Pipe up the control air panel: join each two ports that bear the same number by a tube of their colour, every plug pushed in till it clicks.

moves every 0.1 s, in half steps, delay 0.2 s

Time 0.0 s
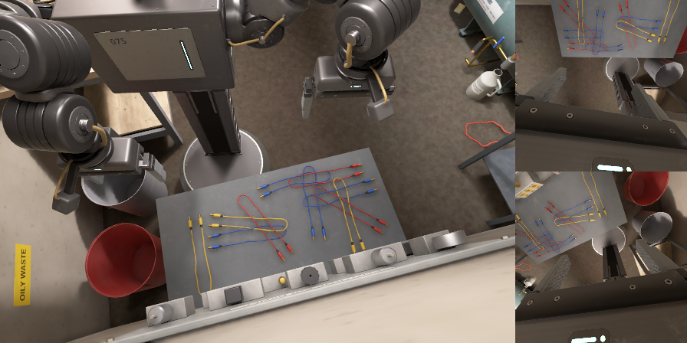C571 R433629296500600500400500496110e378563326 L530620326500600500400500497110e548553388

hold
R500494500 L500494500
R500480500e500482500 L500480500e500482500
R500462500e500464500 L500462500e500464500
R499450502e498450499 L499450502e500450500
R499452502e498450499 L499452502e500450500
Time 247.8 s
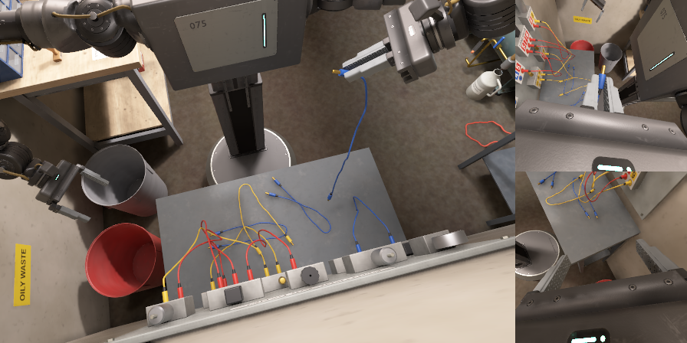C571 R379694300568567470493466406110e315613373 L533609340422562495494500600011e626602385

hold
hold
L472496491e494490480
R504500501502502501500 L444492483500498500500e482480455
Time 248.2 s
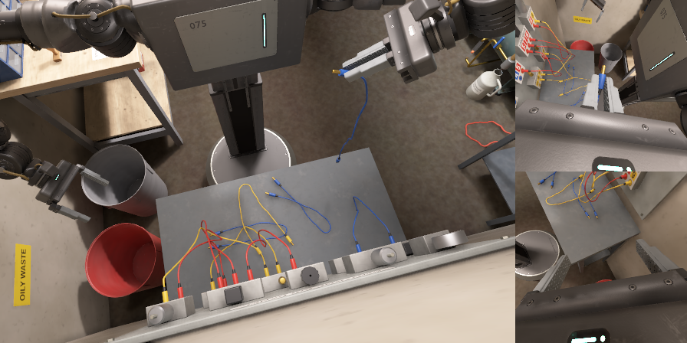C571 R379694300568567470493466406110e315613373 L533609340422562495494500600011e626602385

R525504495512506508500 L414488471500494500500e469472427
R550510489526510515500 L399484465500490500500e460468414
R572514485540518523500 L389480461499486502500e447458409
R581514486544524531460 L390480460499482502500e439452410
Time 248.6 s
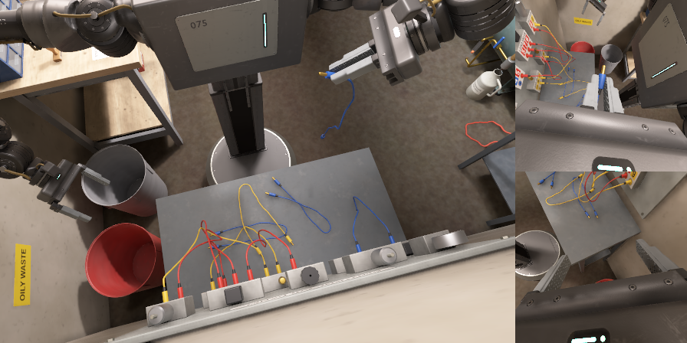C571 R381694301566569471492468406110e315614372 L524608337422562494492500600011e623598378

R571508489542530539460 L391482462499480502500e430446414
R552502493537534546460 L391486465499478502500
R534496496532538550460 L385490468499478502500
R524496496529538550460e585516343 L384494470500480500500
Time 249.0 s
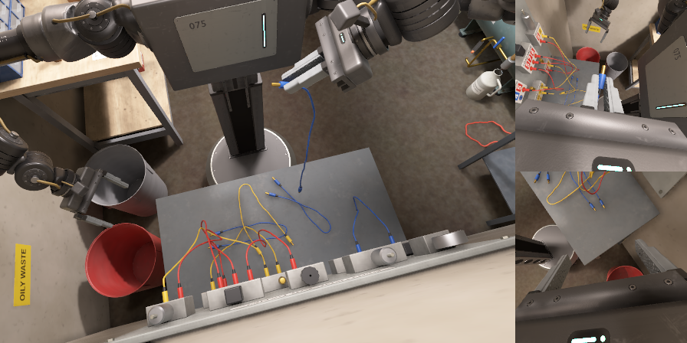C571 R393697298552583482484489402107e319621352 L505605331423562487483500599011e611590361

R523496501530536546474e598484349 L390498471500482500500
R525498502528532542500 L400498473500482500500
R539500509529532543500e627428368 L403500473499482502500
R556504517531536544500e655424372 L398498474499482502500
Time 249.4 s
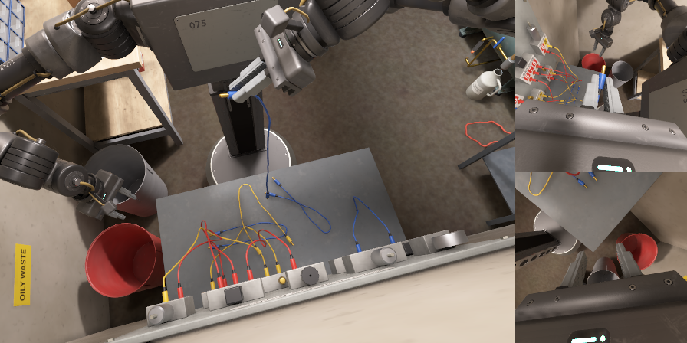C571 R400696297518598495460502409045e333624324 L481603324425562476470500595011e593579346

R576510523531538544500e676426380 L395492475499482502500
R591516528533536541500e691446400 L398484474500482500500
R602522530531534537500e697456421 L414474478500484500500
R605522533529532533500e691468445 L439462484
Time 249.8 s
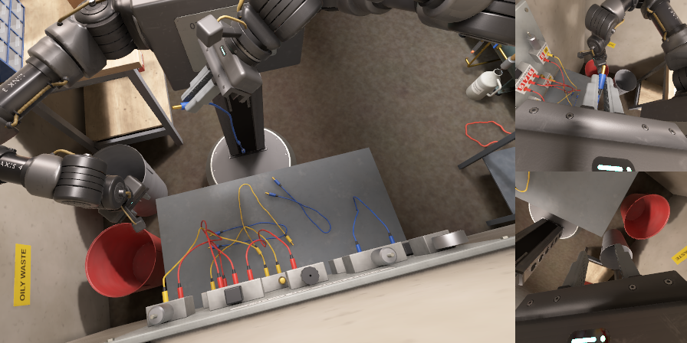C571 R410697299491599513439505421045e360611299 L462603320428562468459500591011e572571338

R609522535525530528500e675484466 L469464492499494502500
R610522536525528524500e658512481
R613522535525526521500 L502492501
R611524534526526519500
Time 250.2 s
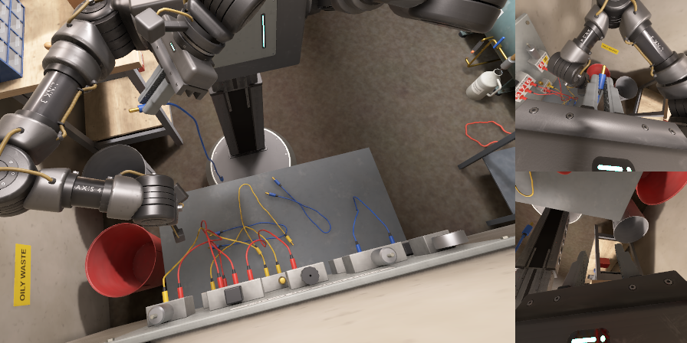C571 R427701304476591533424504435045e396605287 L449598316431562463453500588011e557563337

R607522534524524518500
R600520534522522514500
R586514532517516511500
R571510527510510507500
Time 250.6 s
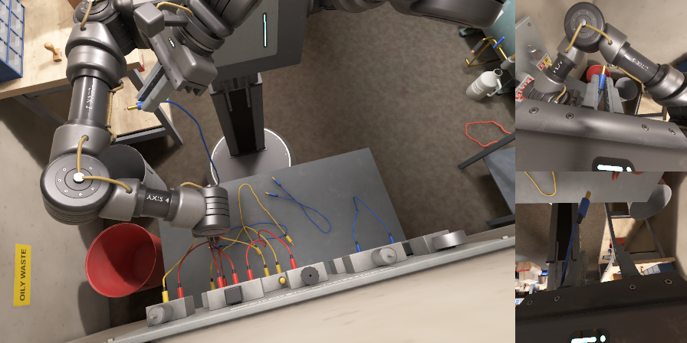C571 R451706311471579555412501452045e422613286 L449597316431561462452500588011e557563337

R547504519505506503500
hold
R503500502
hold
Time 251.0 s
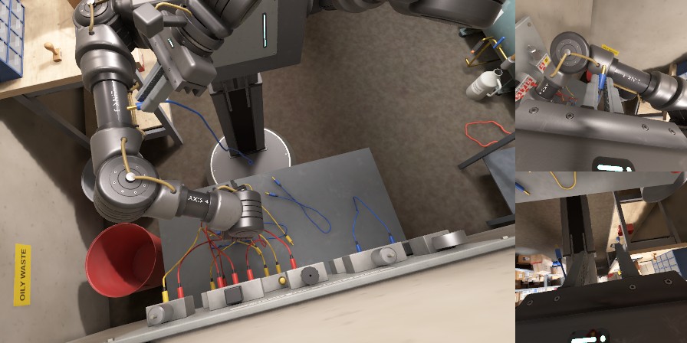C571 R465708316471572563409500459045e436620288 L449597317431561462452500588011e557563337

hold
hold
R502500501
hold
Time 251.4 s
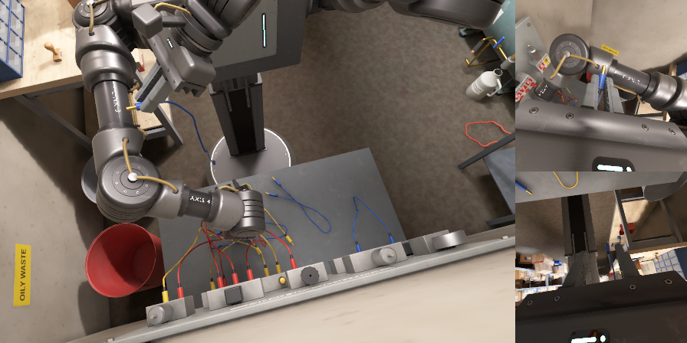C571 R465708316472572564408500460045e436621288 L448597316431562462452500588011e557563337

L502500501
hold
hold
hold
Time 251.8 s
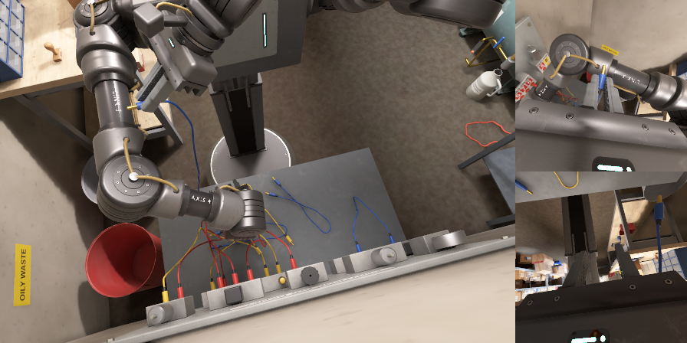C571 R466708316472572564408500460045e436621288 L449597316431561462452500588011e557563337

hold
hold
hold
hold
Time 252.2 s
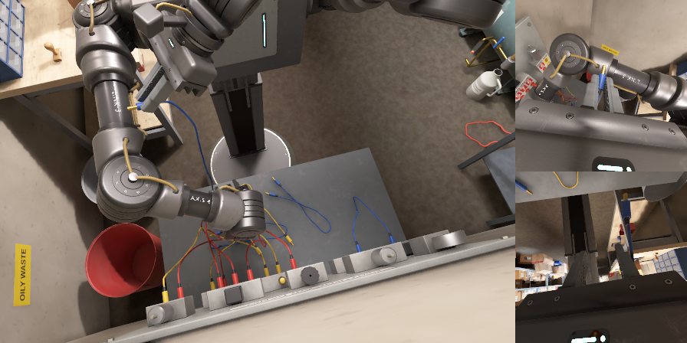C571 R466708316472572564408500460045e436621288 L449597316431561462452500588011e557563337

hold
hold
hold
hold
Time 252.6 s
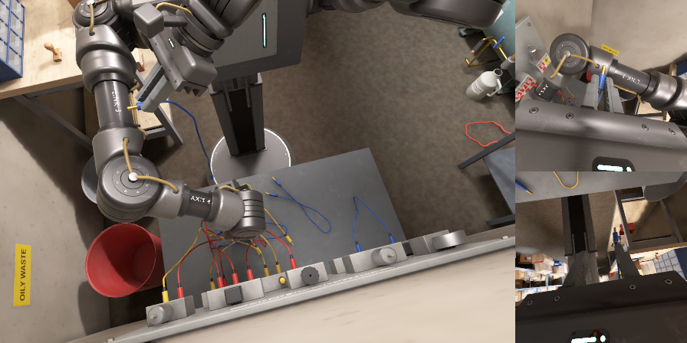C571 R466708316472572564408500460045e436621288 L449597316431561462452500588011e557563337

hold
hold
hold
hold
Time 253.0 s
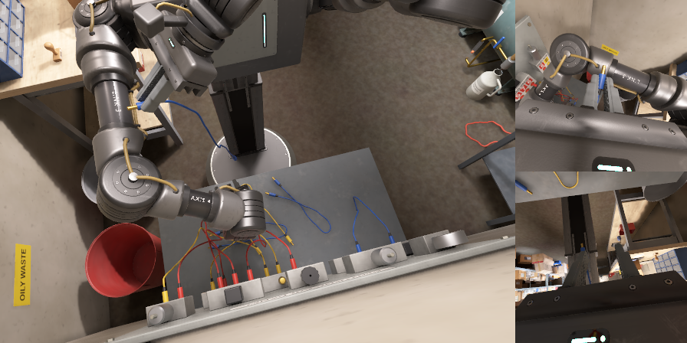C571 R466708316472572564408500460045e436621288 L449597316431561462452500588011e557563337

hold
hold
hold
hold
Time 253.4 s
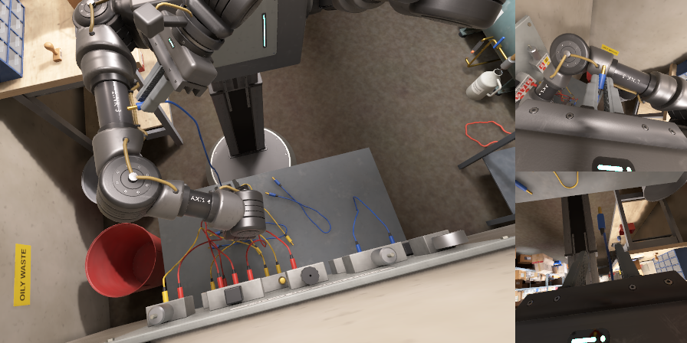C571 R466708316472572564408500460045e436621288 L449597316431561462452500588011e557563337

hold
hold
hold
hold
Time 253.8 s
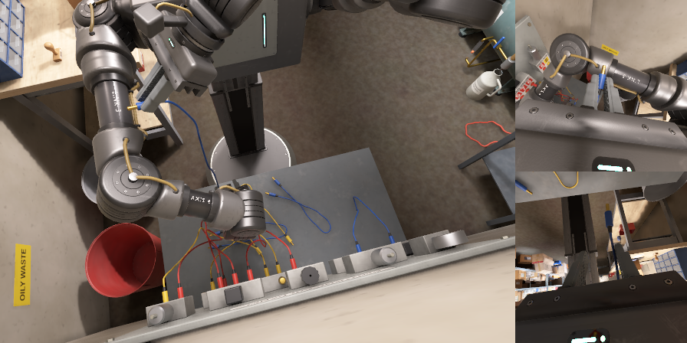C571 R466708316472572564408500460045e436621288 L449597316431561462452500588011e557563337

hold
hold
hold
hold
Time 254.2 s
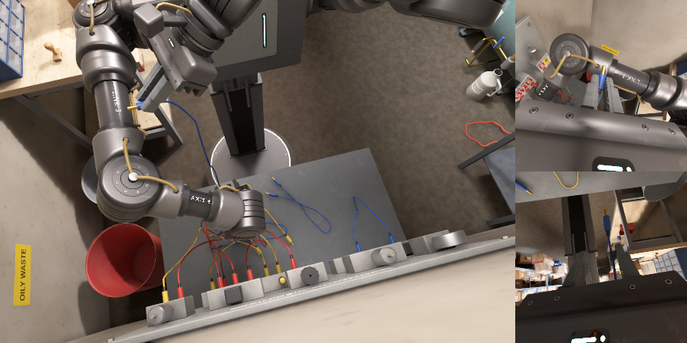C571 R466708316472572564408500460045e436621288 L449597316431561462452500588011e557563337

hold
hold
hold
hold
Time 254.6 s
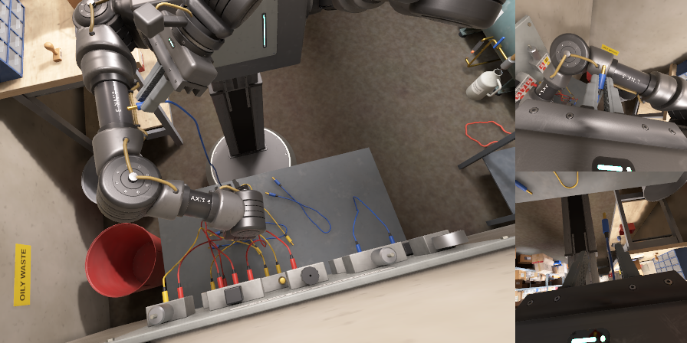C571 R466708316472572564408500460045e436621288 L449597316431561462452500588011e557563337

hold
hold
hold
hold
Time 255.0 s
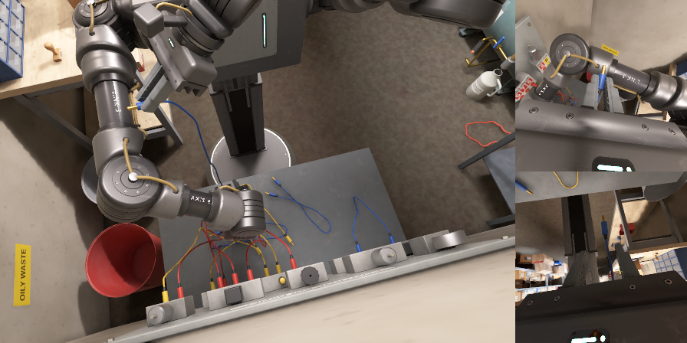C571 R466708316472572564408500460045e436621288 L449597316431561462452500588011e557563337

hold
hold
hold
hold
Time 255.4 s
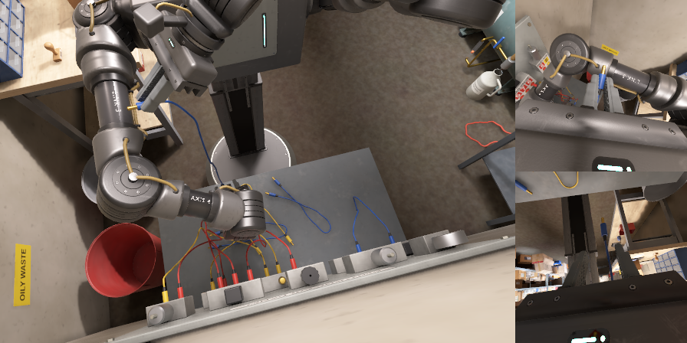C571 R466708316472572564408500460045e436621288 L449597316431561462452500588011e557563337

hold
hold
hold
hold
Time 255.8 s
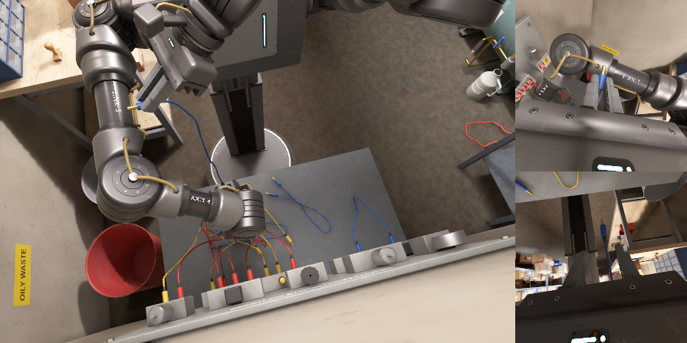C571 R466708316472572564408500460045e436621288 L449597316431561462452500588011e557563337

hold
hold
hold
hold
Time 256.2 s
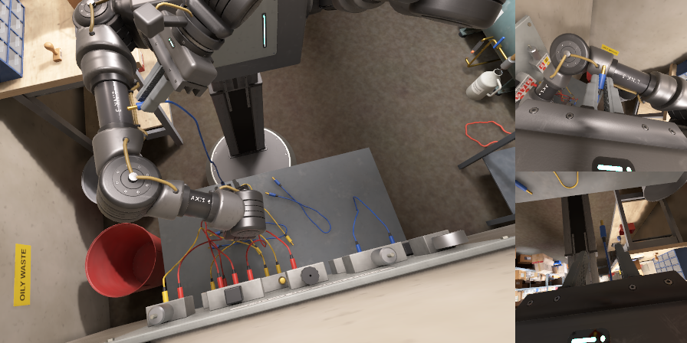C571 R466708316472572564408500460045e436621288 L449597316431561462452500588011e557563337

hold
hold
hold
hold
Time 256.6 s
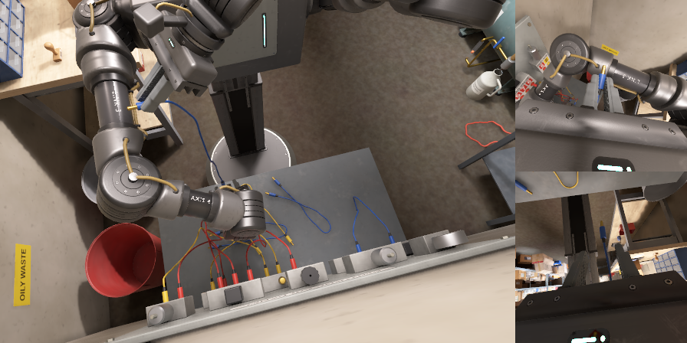C571 R466708316472572564408500460045e436621288 L449597316431561462452500588011e557563337

hold
hold
hold
hold
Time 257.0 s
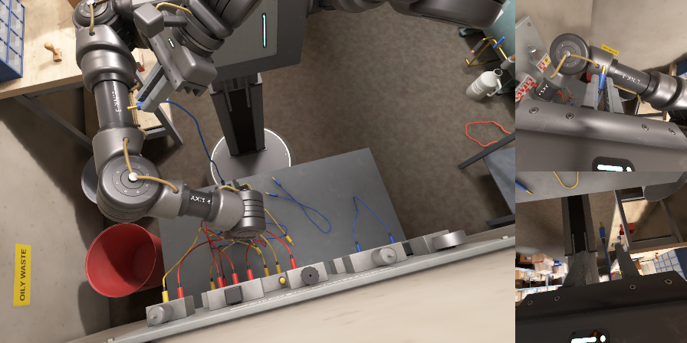C571 R466708316472572564408500460045e436621288 L449597316431561462452500588011e557563337

hold
hold
hold
R493522507502500501500
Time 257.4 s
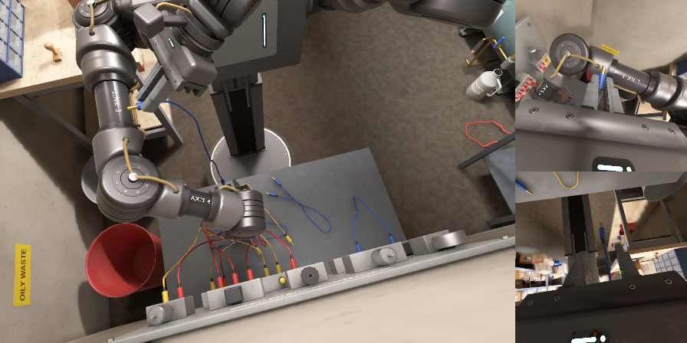C571 R466708316472572564408500460045e436621288 L449597316431561462452500588011e557563337

R486544515505500503500e505532503
R480556523e499542502
R481550529e488538500 L500498500
R483540530e483534496
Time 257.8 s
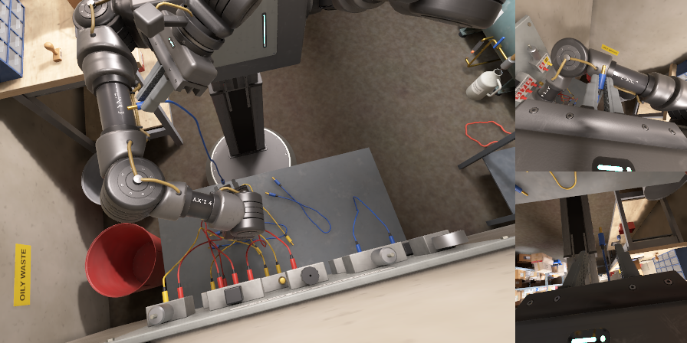C571 R464713318471570565408500460045e436624288 L449597317431561462452500588011e557563337

R488528526501500498500
R494514513
hold
hold
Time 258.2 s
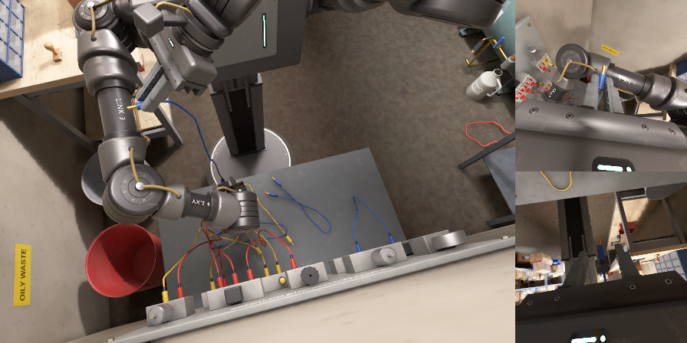C571 R461720323471570566408500460045e434630288 L449597316431561462452500588011e557563338

R500500500500500500460
R500500500500500500460
R500500500500500500460
hold
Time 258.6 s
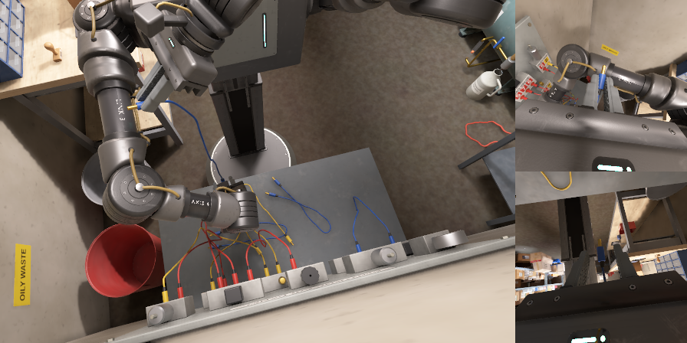C571 R461721323471570566408500460034e434631288 L449597316431561462452500588011e557563338

hold
hold
R500498500 L504500501
R504498498501504498500 L524504504503500499500
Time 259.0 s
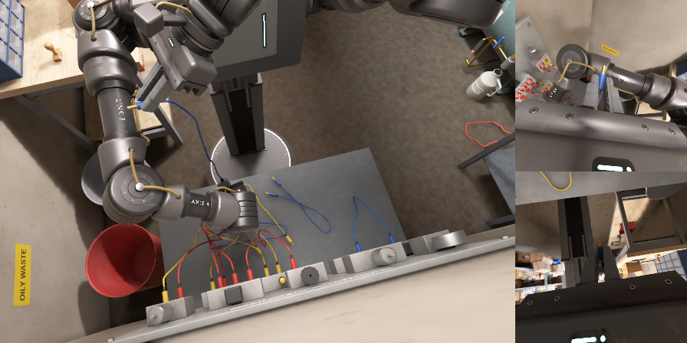C571 R461721323471570566408500460010e434631288 L449597317431561462452500588011e557563338

R509496497503506495500 L549508508507500500500
R516498494503510492500 L576512511510500499500
R522496493504512491500 L594516513512500500500e590528520
R523496491505514489500 L603518514513498502500e599532528
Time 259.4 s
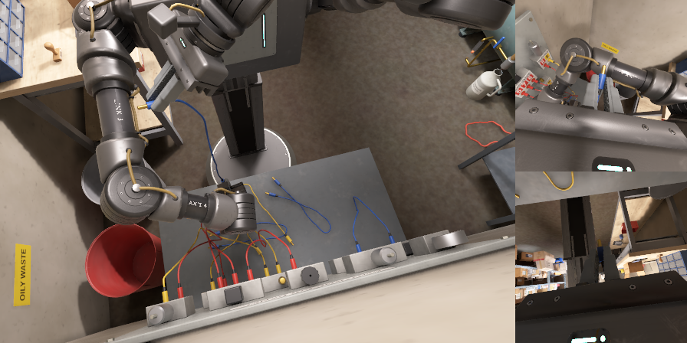C571 R462720323474569567407503462010e433631288 L454598317431562464452497588011e561564338

R523496491503514488500 L604518515513498502500e601536532
R522498493502512487500 L604520515514498500500e599542535
R522498493502512487500 L604522513514498500500e595544540
R524498492501512484500 L603524510514496500500
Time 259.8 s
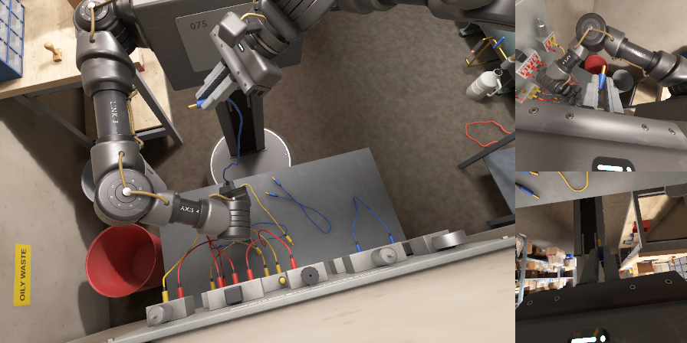C571 R466720321484569570405509469010e428632287 L471601319431564468451491587011e580570342

R525498490500512486500 L604524508512496500500
R528500490497510486500 L604526508510496499500
R528502490495508485500 L603526507510494499500
R529504488492508483500 L602528504510492499500
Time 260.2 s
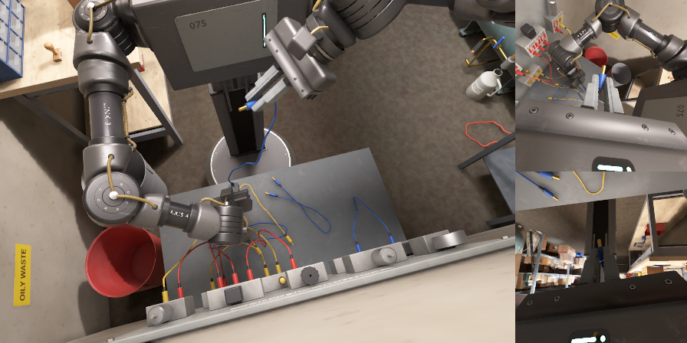C571 R471719319497570571404519478010e423633287 L494606321431567472449482584011e597579351

R531506489490508482500 L602532502510490499500
R534506489488506482500 L599536495508488498500
R535508487485502483500 L596540491505486496500e552538567
R540512486480502480500 L594546487502484497500e542532568
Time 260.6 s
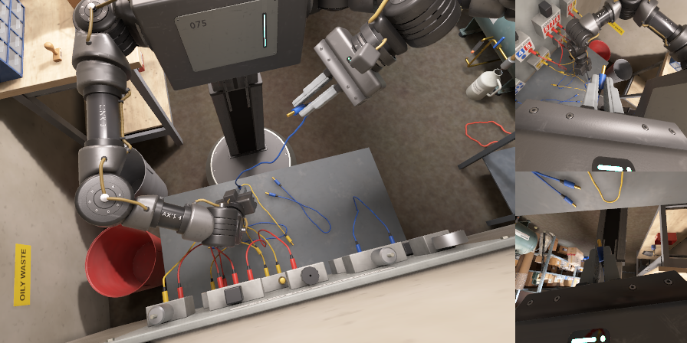C571 R477720317509574567406528481010e419635286 L514611322433569473444477580011e612589362

R542514487477502480500 L592550483501480496500e538534563
R549514487475504479500 L589554484501478496500
R555514485473508480500 L585558486501476496500
R560514484473514480500e497508501 L583564490502476494500
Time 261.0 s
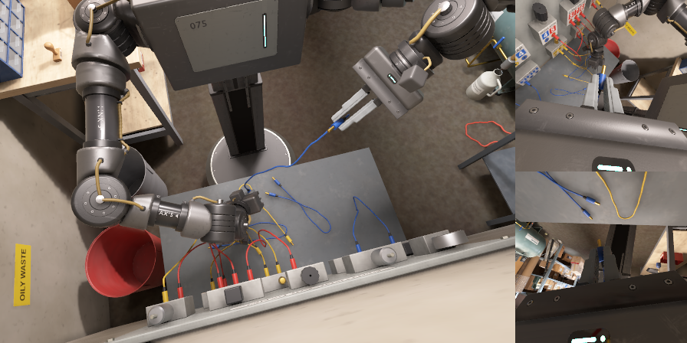C571 R485723314519580557410537478010e417636286 L532620319437570466435477573011e621596375

R567510484473520480500e499510502 L581568493503476495500
R573506483473524483500e507516504 L578570498503476495500
R575504484474528485500 L574570500504476498500
R576502485473530487500e521538511 L569570504505476496500
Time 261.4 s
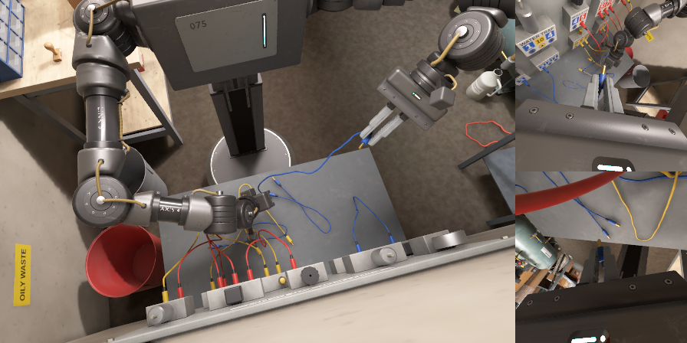C571 R497725311534586539413544479010e416638287 L547633317445573458424478561011e626604385

R578502486473532490500e524558518 L564570508507478497500
R577502484473532490500e532580528 L559568508506480499500
R577502481472532491500e538590537 L557566504506480499500
R576502478471530493500e549578539 L556560498503478499500
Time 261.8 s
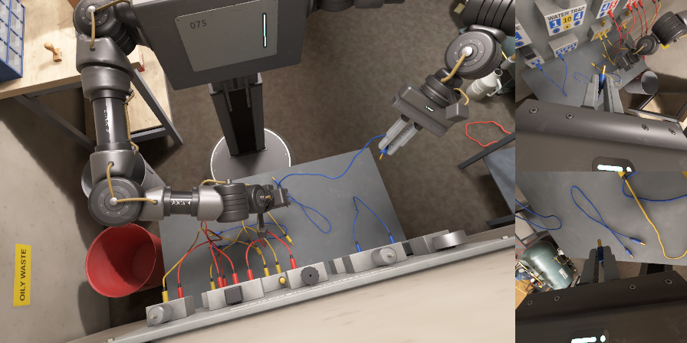C571 R510726308545587519413547487010e420645289 L559644317453575453416478550011e629610395

R575502477468528494500e556560539 L555556495503478499500
R572502473468522494500e556550539 L554548490503480499500
R569502471468518494500e552550541 L550542485503482499500
R563504469468514494500e545546541 L546534480500482500500
